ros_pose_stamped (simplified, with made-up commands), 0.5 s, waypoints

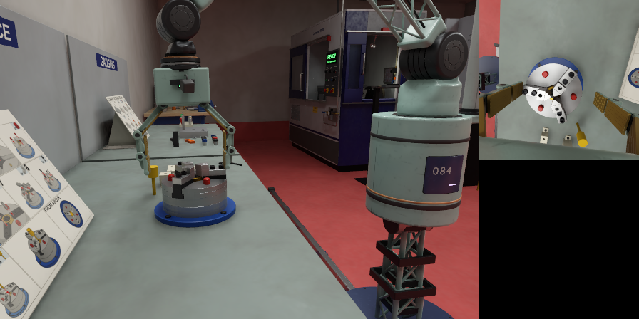R 206 -764 109, -1 2 -100, 3 -100 -2, 176. Camera 978 -755 307, -96 15 -22, 15 99 -1
pose: {position: {x: 0.2057, y: -0.7644, z: 0.1085}, orientation: {x: -1.000, y: -0.013, z: 0.003, w: 0.009}}
gripper: {position: 0.1760}

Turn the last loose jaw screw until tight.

pose: {position: {x: 0.2192, y: -0.7583, z: 0.1085}, orientation: {x: -0.992, y: -0.123, z: 0.000, w: -0.001}}
